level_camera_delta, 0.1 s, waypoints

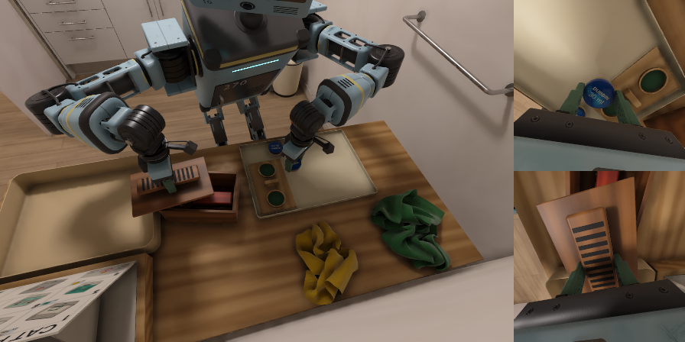R -221 577 335, 1 100 -2, 33 -2 -94, 50. L 151 647 452, 1 100 0, -67 1 -74, 53. Base. Camera 1519, 3 84 54, 100 -4 0

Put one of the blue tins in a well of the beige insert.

R500500501500500500490 L424513509501523501494 B500500500
